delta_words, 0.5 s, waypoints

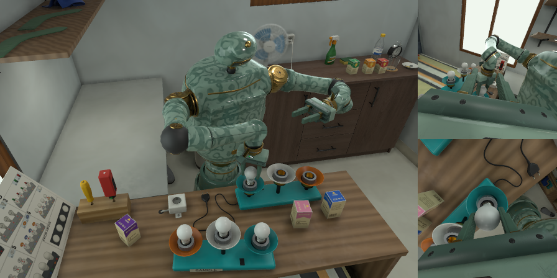R 140 793 799, -1 100 -1, -93 -1 38, 48. L 317 584 876, -88 0 -47, -47 0 88, 42. Base. Camera 949, -2 61 79, 100 3 0

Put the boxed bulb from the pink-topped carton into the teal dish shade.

R down 2 cw 57 close 5 L right 0 tipaway 0 B500500500
